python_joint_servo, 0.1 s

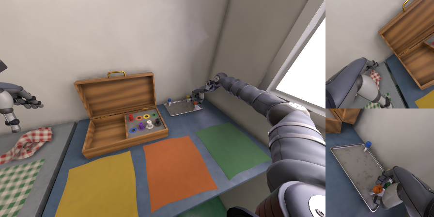R joints 84 62 -82 63 101 -58 -25, 645 -464 51, 0 0 -100, 93 38 0, 26, tips 15 26 124, 24 67 125, 7 67 125, -10 40 67, -21 39 59. L joints 127 62 -99 109 87 -81 48, 520 279 255, 0 0 -100, -100 0 0, 96, tips 15 12 123, 21 -106 124, 4 -106 125, -13 -107 122, -28 -104 102. Torso joints 552. Base. Head -20 37. Camera 132 -30 478, 75 -27 -61, -34 -94 0
right.servo_j([1.474, 1.074, -1.430, 1.101, 1.764, -1.004, -0.437])
right.gripper.move(0.026)
right.move_thumb(0.015, 0.026, 0.124)
right.move_index(0.024, 0.067, 0.125)
right.move_middle(0.007, 0.067, 0.125)
right.move_ring(-0.010, 0.040, 0.067)
right.move_little(-0.021, 0.039, 0.059)
left.servo_j([2.223, 1.080, -1.735, 1.907, 1.520, -1.420, 0.829])
left.gripper.move(0.096)
left.move_thumb(0.015, 0.012, 0.123)
left.move_index(0.021, -0.106, 0.124)
left.move_middle(0.004, -0.106, 0.125)
left.move_ring(-0.013, -0.107, 0.122)
left.move_little(-0.028, -0.104, 0.102)
torso.move(0.552)
base.move(0.000, 0.000, 0.000)
head.move(-0.350, 0.650)

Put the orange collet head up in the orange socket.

right.gripper.move(0.020)
right.move_thumb(0.015, 0.028, 0.124)
right.move_index(0.024, 0.062, 0.125)
right.move_middle(0.006, 0.062, 0.125)
right.move_ring(-0.010, 0.040, 0.066)
